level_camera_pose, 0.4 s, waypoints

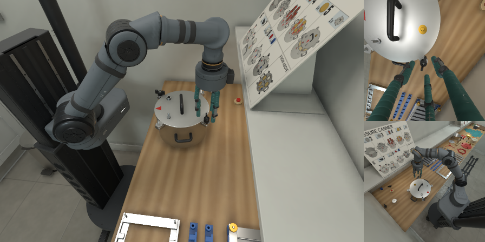R 78 525 549, -1 100 0, 53 0 85, 55. Base. Camera 712, -3 72 70, 100 4 0
R519631387499600500553500585055 B500500500

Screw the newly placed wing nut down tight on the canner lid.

R519636387499600500553500584022
